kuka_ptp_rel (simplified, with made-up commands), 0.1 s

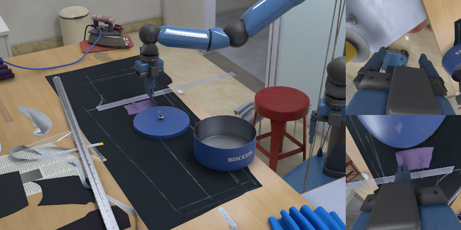R joints 61 47 55 1 -99 -108, 382 -759 60, 5 -4 -100, 73 -68 6, 2. L joints -29 60 42 0 -102 29, 648 -103 127, 0 0 -100, 0 -100 0, 94. Torso joints 608. Camera 1901 -152 934, -81 -28 -52, -31 95 -3

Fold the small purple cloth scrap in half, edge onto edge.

R: PTP_REL {A1 -0.25, A2 0.68, A3 -2.11, A4 0.38, A5 3.87, A6 0.53}
R: GRIP(2.3)
L: PTP_REL {A1 0.01, A2 -0.05, A3 0.11, A4 0.01, A5 -0.06, A6 -0.01}
